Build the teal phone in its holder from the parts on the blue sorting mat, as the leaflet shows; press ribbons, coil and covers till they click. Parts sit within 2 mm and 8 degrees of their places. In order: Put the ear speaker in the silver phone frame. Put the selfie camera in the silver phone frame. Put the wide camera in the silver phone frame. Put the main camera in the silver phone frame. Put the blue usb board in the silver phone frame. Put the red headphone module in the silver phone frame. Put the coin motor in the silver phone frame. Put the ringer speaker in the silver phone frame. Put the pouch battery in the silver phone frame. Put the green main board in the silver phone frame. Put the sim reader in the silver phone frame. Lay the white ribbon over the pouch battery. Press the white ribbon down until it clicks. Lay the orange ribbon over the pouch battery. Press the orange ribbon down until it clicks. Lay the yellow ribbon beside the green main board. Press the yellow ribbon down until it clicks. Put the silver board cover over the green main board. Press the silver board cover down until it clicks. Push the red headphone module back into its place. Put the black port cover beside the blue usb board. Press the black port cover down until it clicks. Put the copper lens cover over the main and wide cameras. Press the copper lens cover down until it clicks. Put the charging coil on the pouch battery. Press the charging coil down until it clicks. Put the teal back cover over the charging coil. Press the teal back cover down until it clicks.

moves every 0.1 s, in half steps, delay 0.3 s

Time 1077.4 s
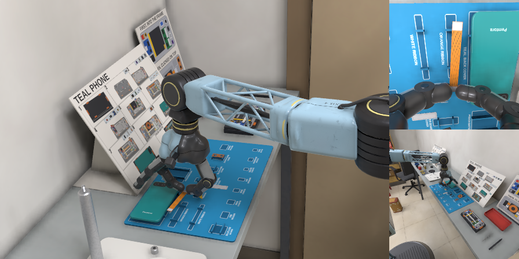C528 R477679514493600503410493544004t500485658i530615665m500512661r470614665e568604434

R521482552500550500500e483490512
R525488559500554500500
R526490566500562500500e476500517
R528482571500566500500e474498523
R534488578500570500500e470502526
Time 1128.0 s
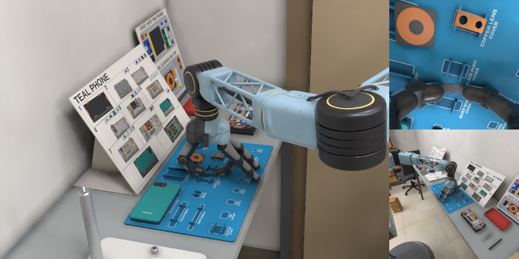C528 R493688542501600499599499488024t500474657i530620661m500521659r470621661e555606445

hold
R498502499t500504499i500492506r500492506
Rt500503499m500494497
R498496499i500492506m500495498r500492506
R497486501m500496498
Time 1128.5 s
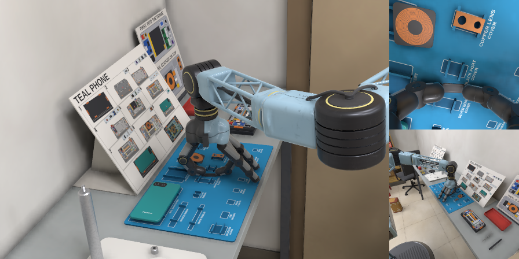C528 R494688542502600499599498488024t500474657i530617663m500522660r470617663e555606446

R501472507500502504500t500502499i500494504
R508458520501504503500i500499501m500497498r500498501e495480506
R518450542499506502500m500497499r500501499
R525450568500508500500i500502498e470478530
R531458588500510500500i500505496r500500499e459482545
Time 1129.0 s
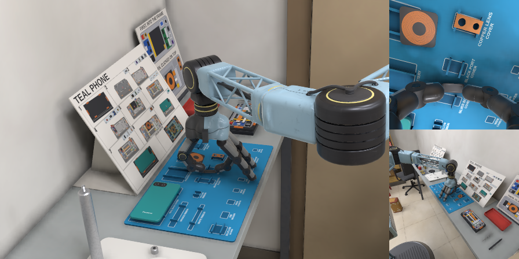C528 R494684543501600499599499487024t500474658i530609669m500521660r470610669e555604446

R537468598501510498500e453488553
R540480601501510498500r500501499e449492560
R538480605502510501500t500502500i500506495e449490564
R542494607502510501500r500502499e448500571
R540496606503510499500e449502575
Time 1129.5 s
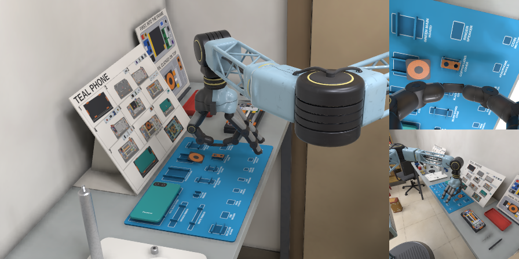C528 R501673561501600499598499480024t500474658i530612668m500521660r470610668e547599454

R540500606501510498500e451502579
R540508606501510498500e451506583
R538516600503510499500e456514583
R535516594503510499500e462514579
R530528576e471518566
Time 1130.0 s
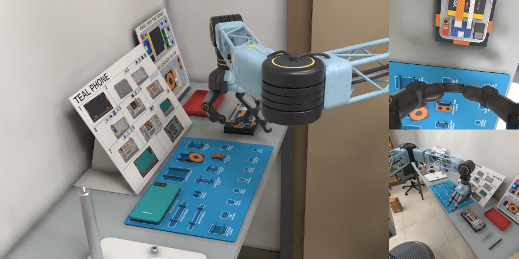C528 R511672588501600499596499472024t500474658i530612667m500521660r470612667e534597472

R521534550502504501500e481522544
R508520524502502501500e492514521
R505510507
hold
hold
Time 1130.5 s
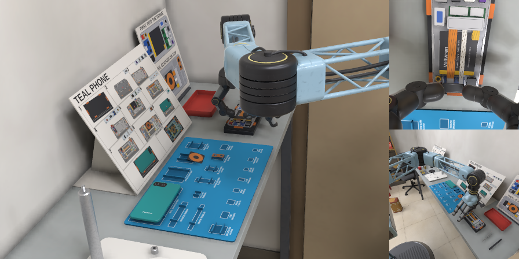C528 R518678607501600499594499466024t500474658i530612668m500521660r470612667e525601491

hold
R500506500497500496500t500501499i500506495m500498499r500501499
R500512500495498496500i500507495r500502499
R502514501i500507494r500503498
R500510500498500499500i500507494r500503498
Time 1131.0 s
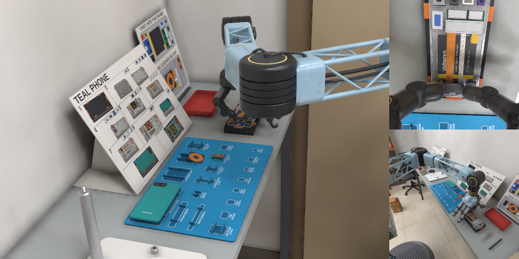C528 R518679607501600500594499466024t500474658i530612668m500521660r470612667e525602491

R500504500m500499499r500503498
R500502500i500505496
Rt500501500i500502499m500499500r500499500
Rt500499500i500501500m500500501r500498502
Rm500501500
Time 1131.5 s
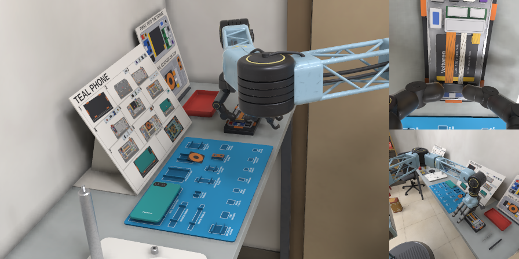C528 R519681607503600498594496466024t500474658i530614666m500522660r470616664e524603493

Rt500497500i500503498m500504500r500503498
Rt500497500i500506495m500505500r500505496
hold
Rr500505496
Rt500499500r500503497
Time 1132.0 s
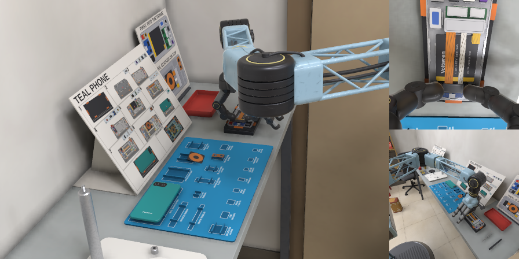C528 R519681607503600498594496466027t500473658i530617664m500524660r470617664e524603493

Ri500501499r500502498
Ri500502498r500503497
R500498500i500503498r500505496
R500492500
R500486500r500505496
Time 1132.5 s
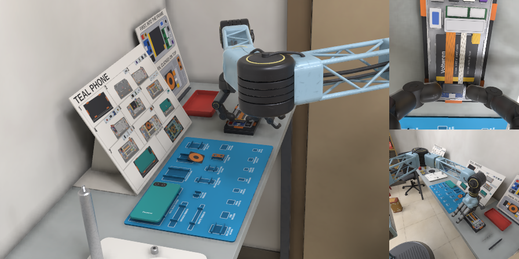C528 R519681607503600498594496466032t500471658i530621660m500527660r470619662e524603493

R500482500i500500499r500502498e500494500
R500488500
Ri500503497r500501499
Rr500503497
Ri500505496
